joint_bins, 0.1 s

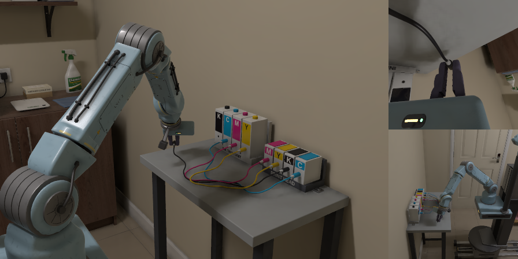R joints -21 45 19 92 -16 21 -19, 583 383 49, 28 38 -88, -81 58 -1, 11. Torso joints 484. Camera -62 -721 525, 53 79 -32, 83 -55 0

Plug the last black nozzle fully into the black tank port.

121 127 117 123 130 131 141 0 128
